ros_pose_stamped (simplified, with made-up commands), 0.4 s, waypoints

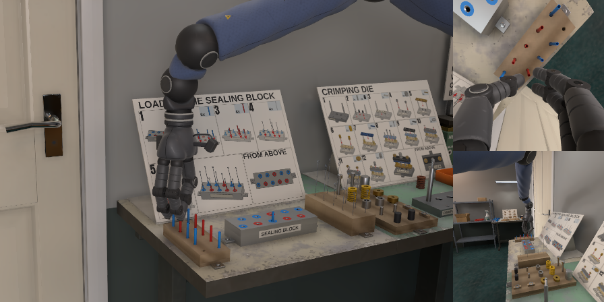R 887 100 78, -5 7 -100, -11 99 8, 12, tips 0 -18 177, 15 17 178, -15 17 178. Base. Camera 166 1181 559, 47 -84 -26, -87 -50 3
pose: {position: {x: 0.8865, y: 0.1000, z: 0.0777}, orientation: {x: 0.054, y: -0.998, z: -0.037, w: 0.024}}
gripper: {position: 0.0121}
thumb: {thumb_x: 0.0000, thumb_y: -0.0180, thumb_z: 0.1766}
index: {index_x: 0.0152, index_y: 0.0165, index_z: 0.1782}
middle: {middle_x: -0.0152, middle_y: 0.0166, middle_z: 0.1783}
base: {forward: 0.0000, left: 0.0000, turn_left: 0.000}

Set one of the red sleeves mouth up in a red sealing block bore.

pose: {position: {x: 0.8877, y: 0.1007, z: 0.0627}, orientation: {x: 0.054, y: -0.998, z: -0.040, w: 0.019}}
gripper: {position: 0.0126}
thumb: {thumb_x: 0.0000, thumb_y: -0.0180, thumb_z: 0.1767}
index: {index_x: 0.0152, index_y: 0.0173, index_z: 0.1782}
middle: {middle_x: -0.0152, middle_y: 0.0170, middle_z: 0.1784}
base: {forward: 0.0000, left: 0.0001, turn_left: 0.001}
